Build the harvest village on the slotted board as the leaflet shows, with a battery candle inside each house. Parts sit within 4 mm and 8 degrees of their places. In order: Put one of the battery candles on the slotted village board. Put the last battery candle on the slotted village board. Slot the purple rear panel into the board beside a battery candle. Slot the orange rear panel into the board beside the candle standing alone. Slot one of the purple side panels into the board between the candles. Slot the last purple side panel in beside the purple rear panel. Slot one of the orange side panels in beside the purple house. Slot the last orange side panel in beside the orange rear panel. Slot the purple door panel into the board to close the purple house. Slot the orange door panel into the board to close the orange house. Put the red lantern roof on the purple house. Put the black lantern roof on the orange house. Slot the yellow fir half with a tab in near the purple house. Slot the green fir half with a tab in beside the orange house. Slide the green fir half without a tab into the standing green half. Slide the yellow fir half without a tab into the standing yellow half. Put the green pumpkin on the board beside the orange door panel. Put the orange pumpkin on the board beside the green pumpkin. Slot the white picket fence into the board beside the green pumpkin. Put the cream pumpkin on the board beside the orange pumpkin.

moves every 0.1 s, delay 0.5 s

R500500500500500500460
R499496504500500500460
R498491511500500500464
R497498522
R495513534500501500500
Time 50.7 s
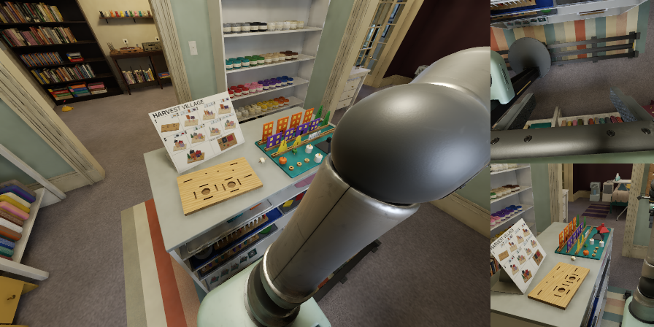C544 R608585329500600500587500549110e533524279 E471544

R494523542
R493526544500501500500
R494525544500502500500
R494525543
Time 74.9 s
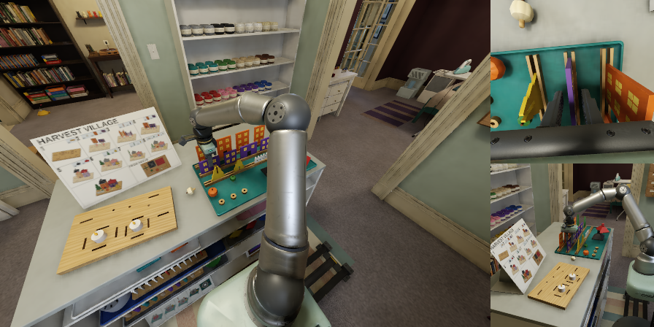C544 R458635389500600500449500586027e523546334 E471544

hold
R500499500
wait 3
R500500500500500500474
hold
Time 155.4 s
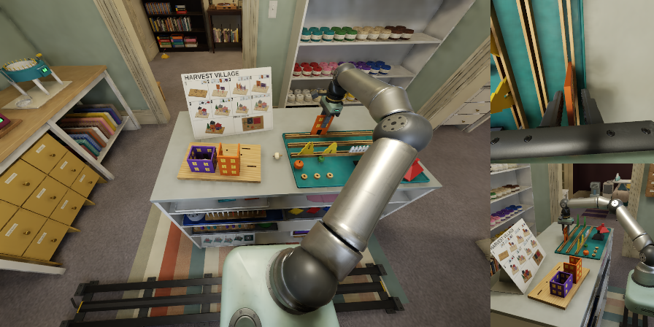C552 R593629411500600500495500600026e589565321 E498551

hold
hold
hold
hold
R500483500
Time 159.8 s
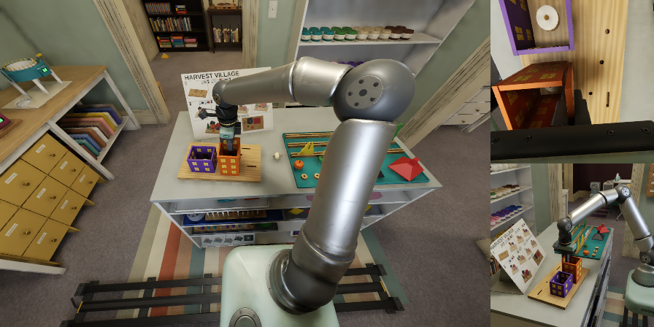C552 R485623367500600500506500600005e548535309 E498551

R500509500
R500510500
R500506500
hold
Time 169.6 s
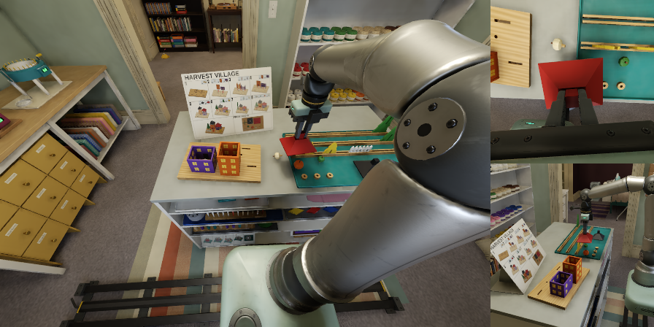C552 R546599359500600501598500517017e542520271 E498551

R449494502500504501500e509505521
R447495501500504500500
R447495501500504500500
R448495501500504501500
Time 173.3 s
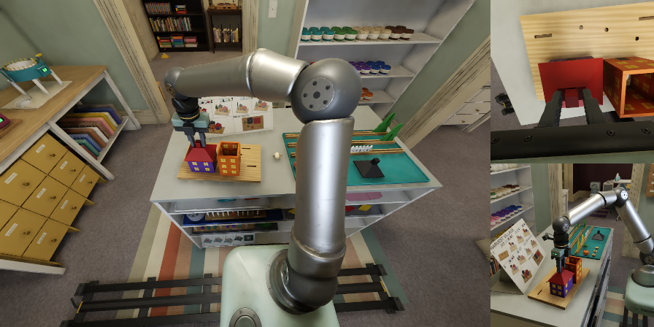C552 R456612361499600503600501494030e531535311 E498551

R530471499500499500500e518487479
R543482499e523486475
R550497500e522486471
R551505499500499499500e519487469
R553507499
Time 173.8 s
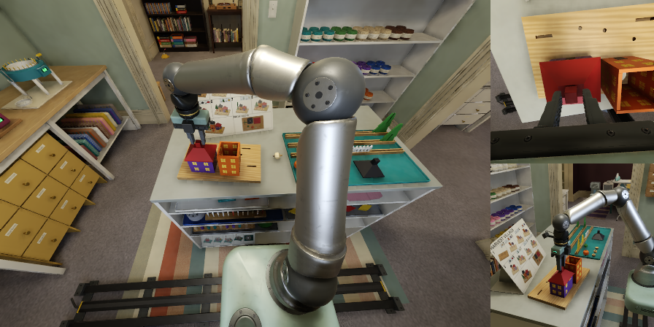C552 R456607361499600503600501494030e531534309 E498551

R553507499499499500500
R552506499499499500500
R552506499
R553507499500499499500
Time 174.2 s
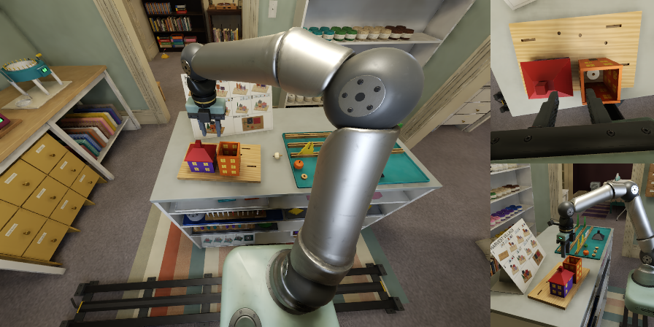C552 R473599360499600503600502495040e540528298 E498551

R553507499
R552506499500499500500
R552506499499499500500
R553507499499499499500
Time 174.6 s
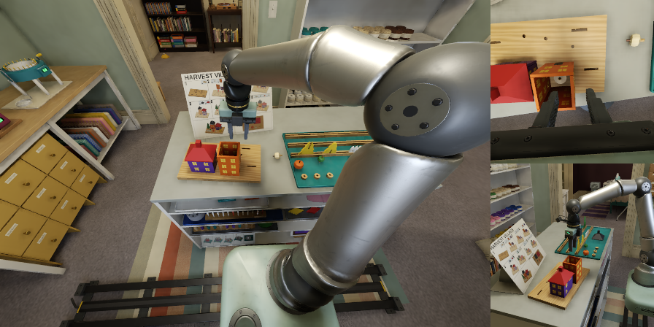C552 R497602360499600502600501497040e544523284 E498551

R553507499500499499500e508500497
R552506499e512501499
R553507499500499500500
R553507499
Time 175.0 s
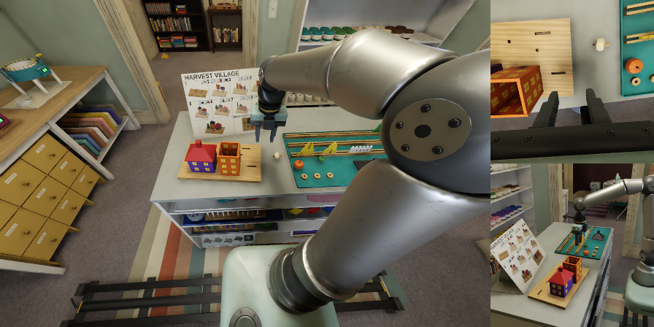C552 R520605359499600503600501498040e541521274 E498551

R553507499500499499500
R552507499499499499500
R552506499
R553506499500499499500
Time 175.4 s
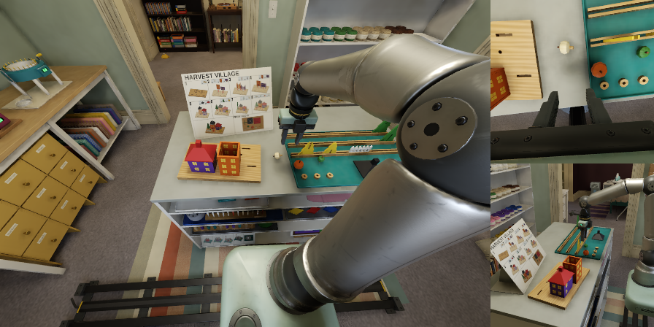C552 R544608359499600502600501500040e544521272 E498551

R552507499e530508504
R553507499500499500500
R553507499500499500500
R552507500500499499500
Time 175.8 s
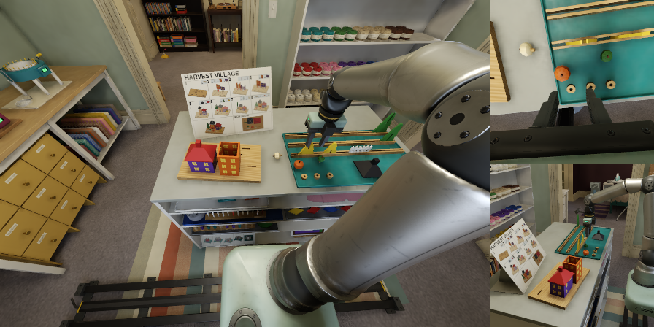C552 R564611358499600502600501501040e553522274 E498551

R552507500
R553507499500499499500
R552507499e532518504
R552507499500499500500
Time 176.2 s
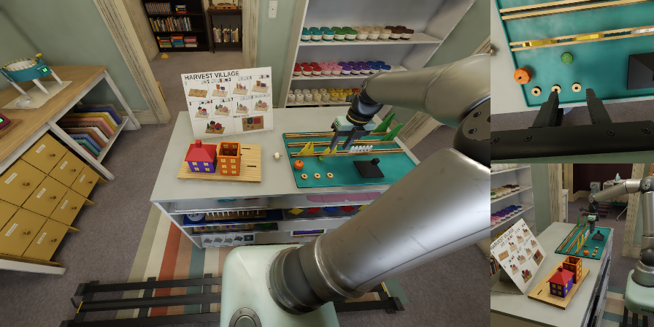C552 R591614358499600501600501503040e566526276 E498551

R545509499
R529512499
R514511500500500499500
R506506500
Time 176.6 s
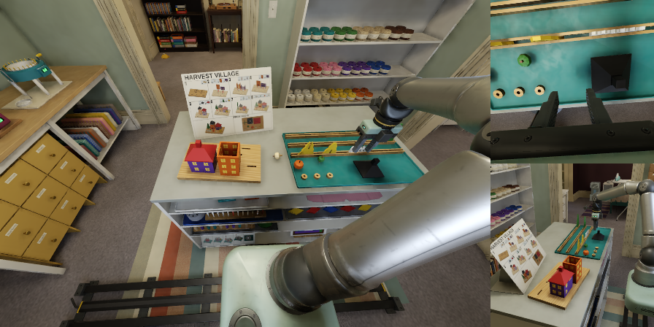C552 R614618358500600501600500505040e579532278 E498551

hold
hold
hold
hold
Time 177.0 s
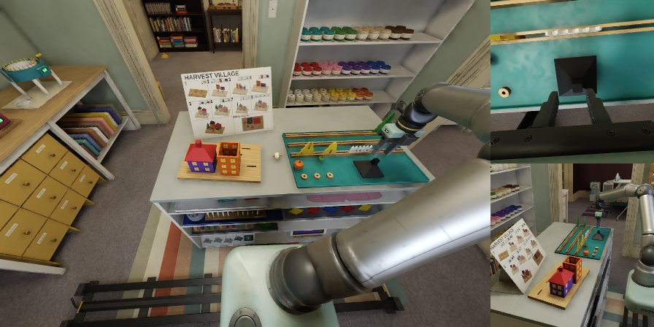C552 R633622357499600501600501505040e591540280 E498551

R499512499
R499523498
R500525499
R500520500
R500511500
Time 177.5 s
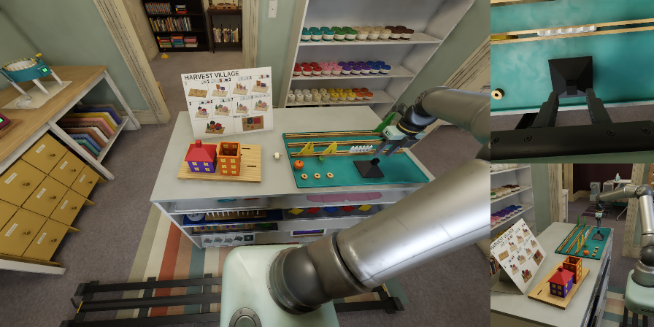C552 R635623357500600500600500505040e592540281 E498551

hold
hold
hold
R500500500499500500460
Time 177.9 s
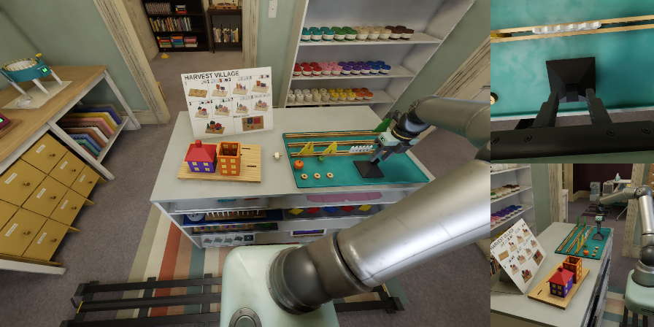C552 R634631357500600500600500506040e593542282 E498551

hold
hold
hold
hold
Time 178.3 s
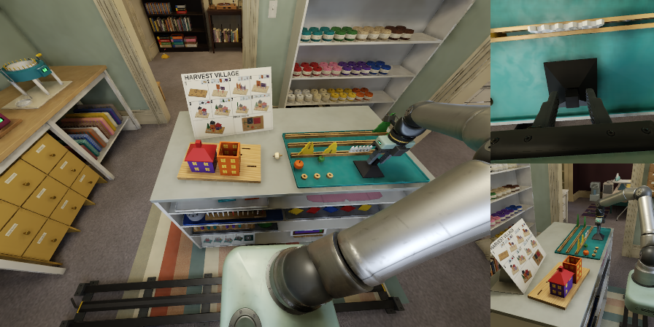C552 R634634357500600500600500505040e594543282 E498551

hold
R494487500
R486475500
R470475500500501500500e480483492
R456483500e475481491
R449486500500501500500e470480493
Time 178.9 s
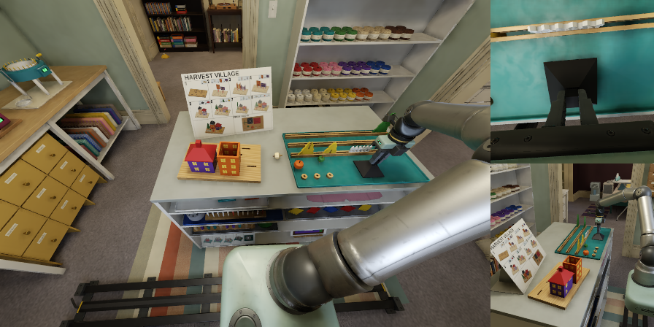C552 R634634357500600500600500505017e594543282 E498551

R448487500e469481494
R448488500500501501500e469483494
R448487500500501501500e468485494
R448486500500501500500e468486494
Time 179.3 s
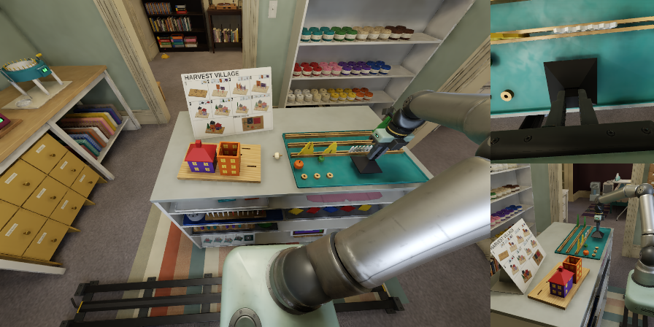C552 R625625357500600500600500504017e588538280 E498551

R449487500500501500500
R449487500500501501500
R448487500500501501500
R448487500500502500500
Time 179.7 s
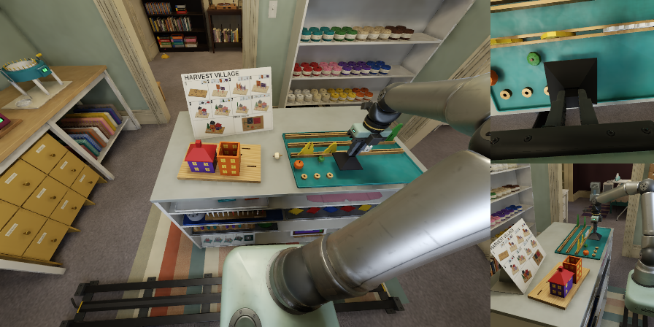C552 R602619357500600500600500503017e575529277 E498551

R449487500
R449487500
R449487499499501501500
R449487500
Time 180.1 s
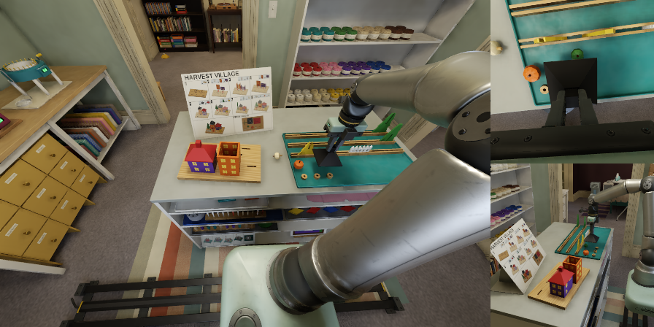C552 R578614357500600500600500501017e560524275 E498551

R449487500500501500500
R448487500500501500500
R448487500500501501500
R449487500500501501500
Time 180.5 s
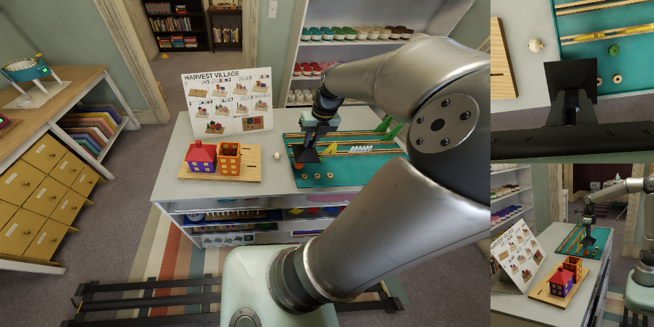C552 R555608357500600500600500500017e546521272 E498551

R449487500
R449487501500501500500e510502512
R449488500e515504518
R449488500500501501500e514505523
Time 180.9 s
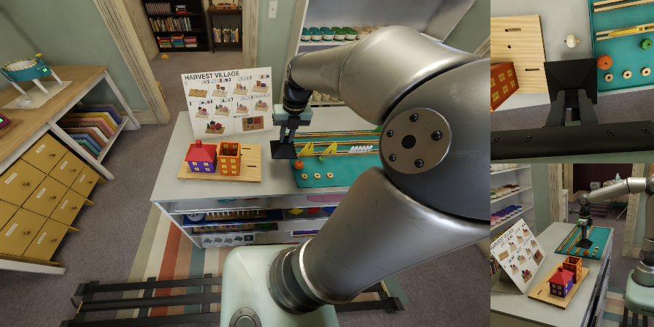C552 R532602356500600500600500498017e538520269 E498551

R449488500500501501500e510506528
R453493500500501500500e506507531
R460501500500501500500e501508528
R477511500e500506518
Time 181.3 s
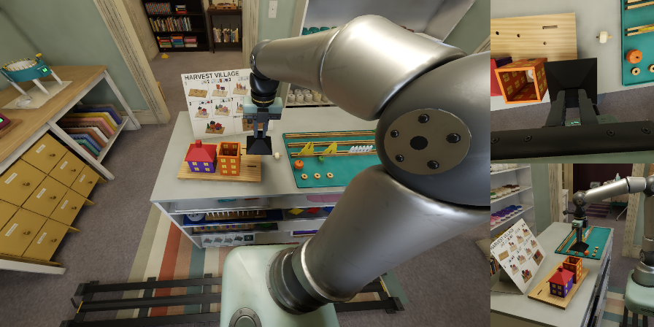C552 R510596356501600500600499496017e539520272 E498551

R493517500
R501512500
hold
R500500500
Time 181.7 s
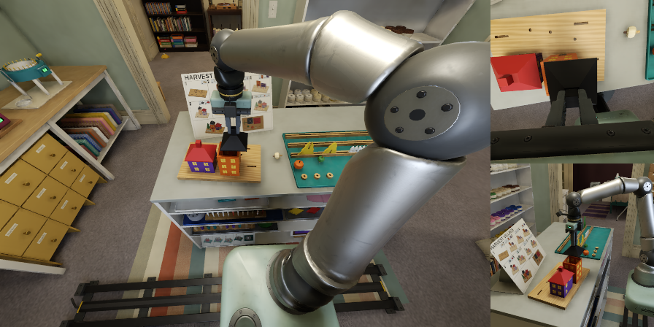C552 R488593356501600500600499495017e543523284 E498551

hold
hold
R500502500
R500505500
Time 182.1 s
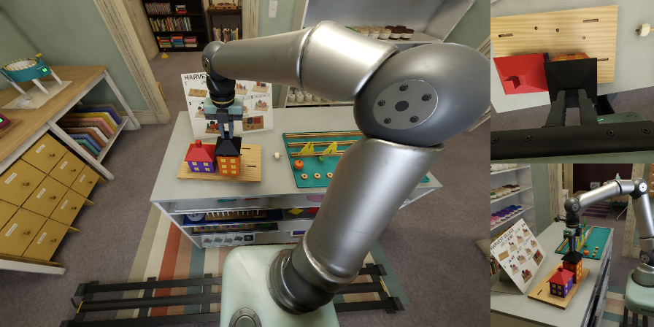C552 R484598356500600500600500494017e543525289 E498551

R500506500
R500506500
R500506501
R500506501
R500504500
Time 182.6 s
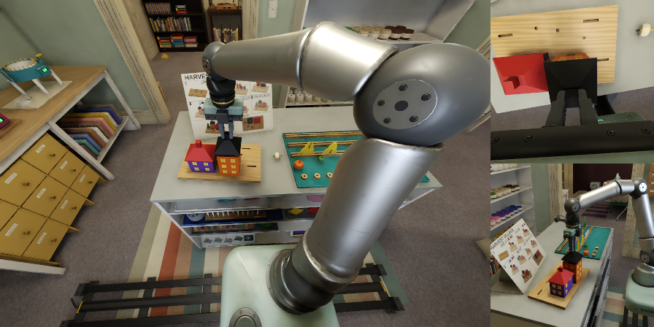C552 R484598357500600500600500494017e543525290 E498551

hold
hold
R500500500500500500513
hold
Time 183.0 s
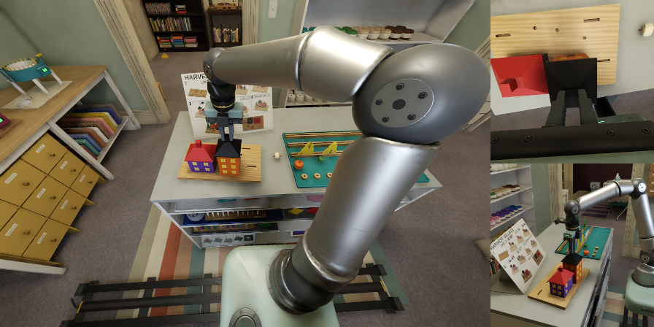C552 R484601357500600500600500494017e544525290 E498551

hold
hold
R501498500
R502484501
R505470501500501500496
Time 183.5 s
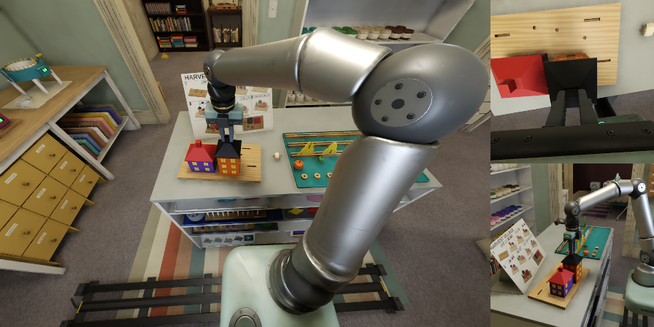C552 R484602357500600500600500494017e544525291 E498551

R512471503500502500500
R520481505500504500500
R522492506500510500500e503497490
R521499505500516500500e502498492
R526506506500518500500e501498491
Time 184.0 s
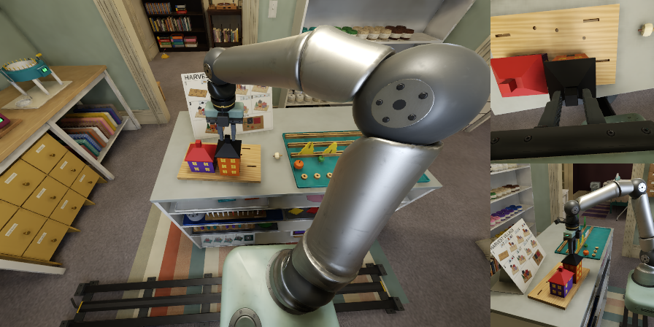C552 R485599357500600500600500494030e543525290 E498551

R533511508500518500500
R537512509500518500500
R538512509500518500500
R537512509500518500500
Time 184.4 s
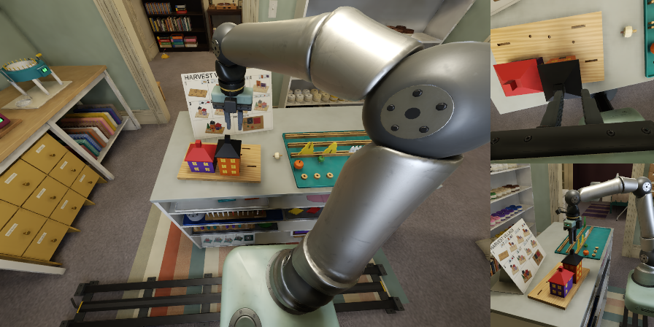C552 R492590359500600500599500486026e543523284 E498551

R537512509500518500500
R538513509500518499500
R538512509500518499500
R538512510500518500500
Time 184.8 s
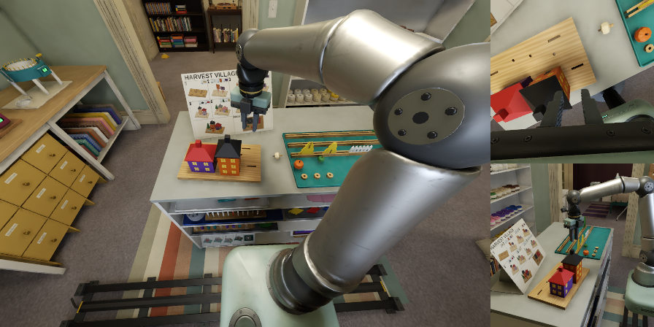C552 R506594362500600500591500459026e544522281 E498551

R538512509500518500500e514503506
R537512509500518500500
R537512509500518500500
R537512509500518499500
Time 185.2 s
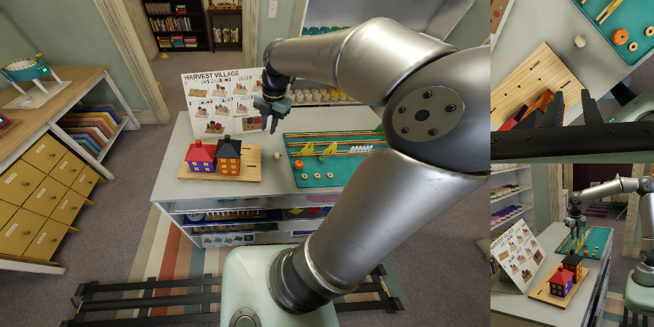C552 R522599366500600500576500435026e546522280 E498551

R538512509501518499500
R537513509501518500500
R537512509500518500500
R536512509500518500500e518508511
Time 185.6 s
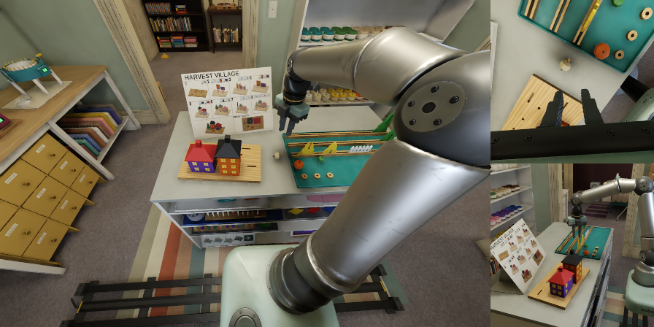C552 R539605370499600500555500417026e552524283 E498551

R533512508500516500500
R523513505500511500500
R511513503500505499500
R504508501500502499500
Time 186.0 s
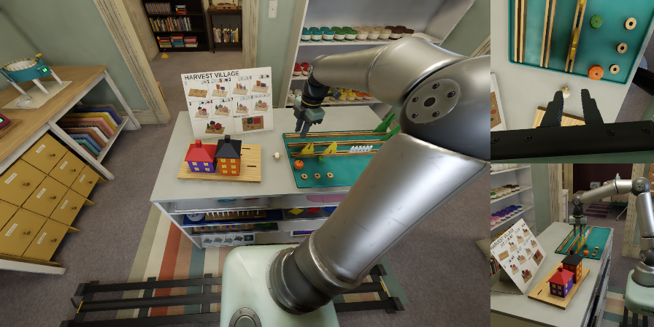C552 R556610374500600500530500405026e557526287 E498551

hold
R499500500
R499500500
hold
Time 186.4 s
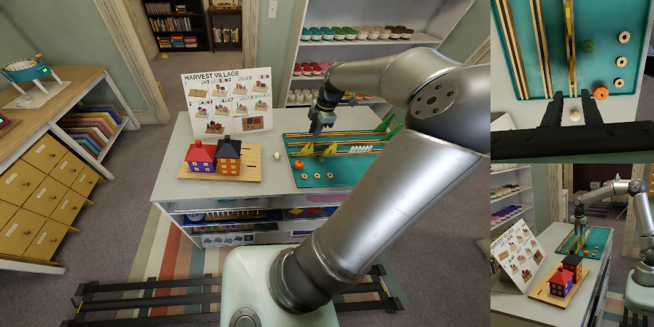C552 R570616377499600500507500400026e564530291 E498551

hold
R500510499
R500521499
R500529499500499500500
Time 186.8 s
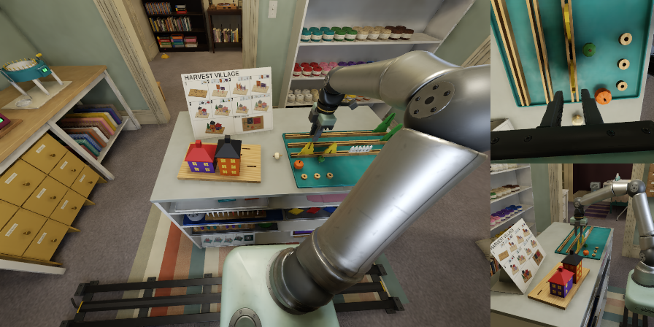C552 R571618377500600500505500400026e565530292 E498551

R501530499
R500526500
R500518500
R500510499
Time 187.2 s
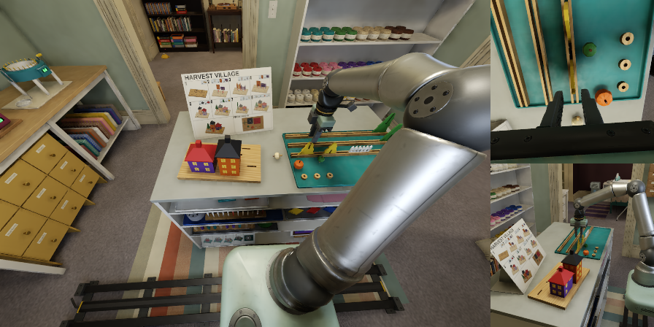C552 R571621377500600500505500400026e565530293 E498551

Re504502499
hold
hold
R499499501500500500474
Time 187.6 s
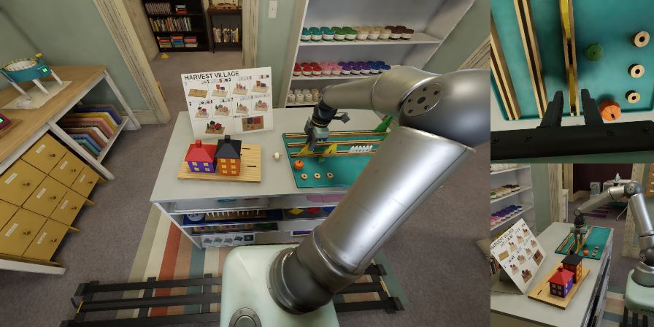C552 R571633377500600500506500400026e568533296 E498551

hold
R500500500
hold
hold
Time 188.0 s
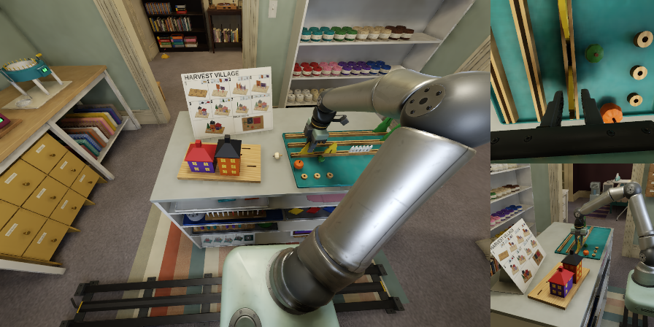C552 R571635377500600500506500400026e569534297 E498551

hold
R500483500
R497468500
R480469501
R462480503500501500500
R450490503500502500500
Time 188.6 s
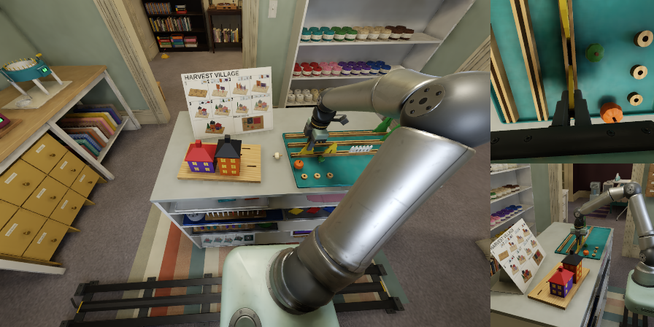C552 R571634377500600500506500400006e569534297 E498551

R447497503e486498505
R446500504500501501500e489500508
R446500504500502501500e487501510
R445500503e485502512
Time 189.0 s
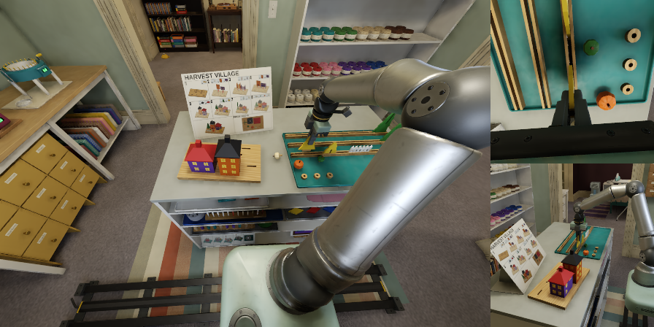C552 R567624377500600500506500400006e565531294 E498551

R446500503500501500500e485503513
R447499504500501500500e485504515
R446499504500502500500e484506516
R446500504e483507517
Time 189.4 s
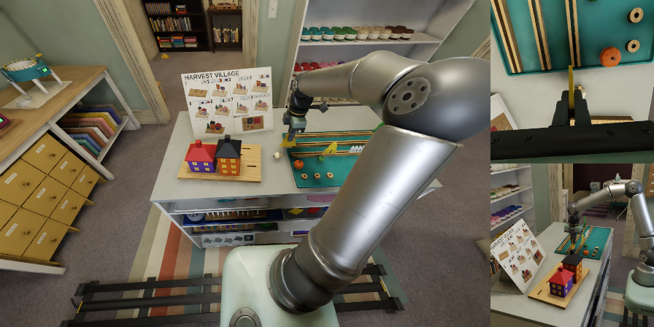C552 R544622379500600500504500400006e558530296 E498551

R446500503500501500500e482508518
R446499503e481509519
R446500504500501500500e479511520
R446500504500502501500e476512520
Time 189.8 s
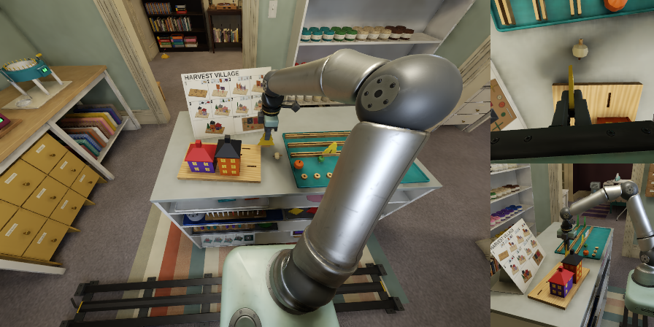C552 R520622380500600500501500400006e551531302 E498551

R446500504e474514519
R446500503501501500500e472516518
R446500503501502500500e469517518
R446499503e467519517
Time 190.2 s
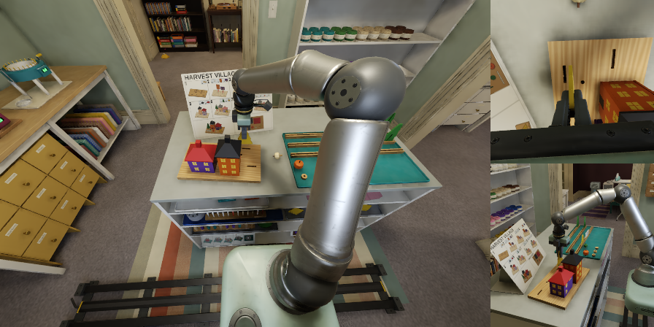C552 R496621382500600500499500400006e543535310 E498551

R447500504500501500500e465521516
R451505503500501500500e465522514
R458510502e469522511
R476516502
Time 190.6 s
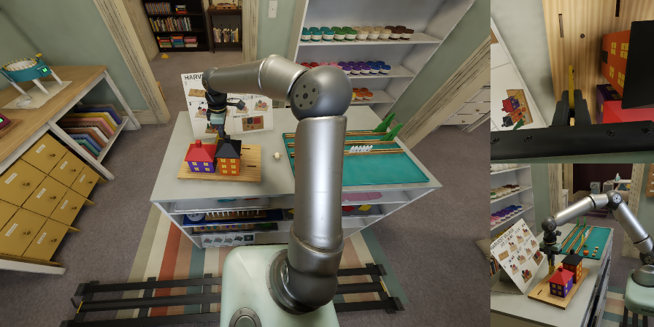C552 R472621384500600500497500400006e531541319 E498551

R492519501
R500512500500501501500
hold
R501500500500500500500
